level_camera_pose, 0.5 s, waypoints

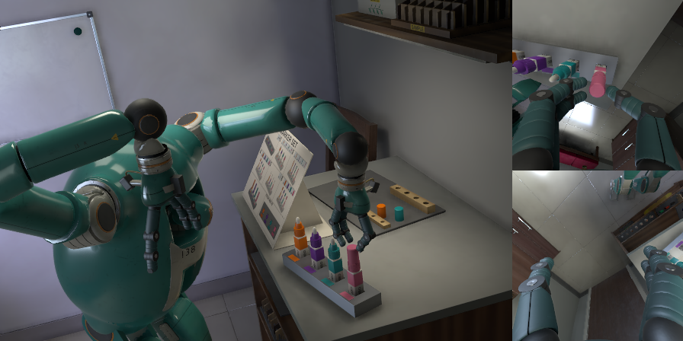R -223 486 920, 0 100 0, 38 0 93, 126, tips 0 -75 146, 12 74 147, -12 74 147. L 127 666 1146, -5 100 6, 58 7 -81, 27, tips 0 21 144, 12 -23 146, -12 -23 146. Base. Camera 832, -5 37 93, 99 14 0
R444622480500600500538500593126t500500500i500500500m500500500 L532667537495600506558507419027t500500500i500500500m500500500 B500500500

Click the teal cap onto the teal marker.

L544667560495600504581506442039t500507501i500495500m500495500
